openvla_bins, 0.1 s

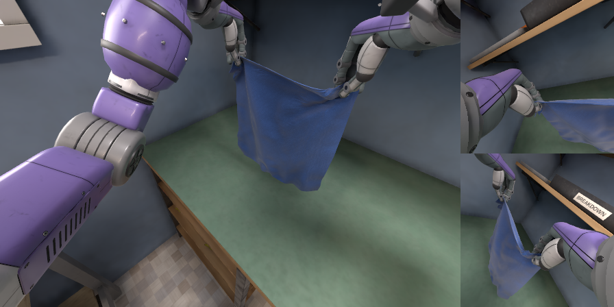R 200 -113 321, 1 55 83, 5 -83 55, 0, tips 15 42 123, 21 55 125, 4 52 124, -12 49 122. L 21 -232 458, 25 60 76, -35 79 -51, 0, tips 15 -43 122, 21 -55 125, 4 -55 124, -12 -52 122. Base. Head 5 42. Camera 496, 0 -74 -67

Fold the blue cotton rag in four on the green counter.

128 128 128 128 128 128 0 128 128 128 128 128 128 128 128 128 128 128 128 128 128 128 128 128 128 0 128 128 128 128 128 128 128 128 128 128 128 128 128 128 128 128 128
